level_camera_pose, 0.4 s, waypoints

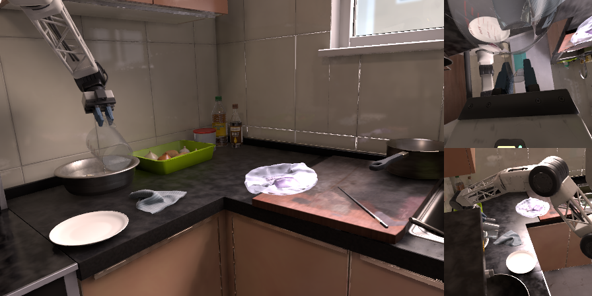R -395 142 1084, 39 77 -52, 80 0 60, 22. Camera 413, -1 23 97, 100 5 0
R401536521539577448580500560022

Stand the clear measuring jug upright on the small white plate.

R402535520537578450580500560000
